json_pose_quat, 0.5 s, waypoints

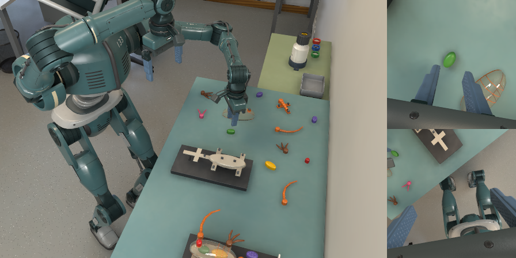R 350 41 386, 0 0 -100, 0 -100 0, 110. L 452 282 70, -1 -1 -100, -83 56 0, 35. Base. Camera 997 -569 1014, -46 53 -71, 75 66 1
{"right": {"position": [0.350, 0.041, 0.386], "rotation": [0.000, -1.000, 0.000, 0.000], "gripper": 0.110}, "left": {"position": [0.452, 0.282, 0.070], "rotation": [0.006, 0.470, -0.883, 0.003], "gripper": 0.035}, "base": [0.000, 0.000, 0.000]}

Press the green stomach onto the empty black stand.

{"left": {"position": [0.452, 0.281, 0.031], "rotation": [0.005, 0.311, -0.950, 0.005]}}
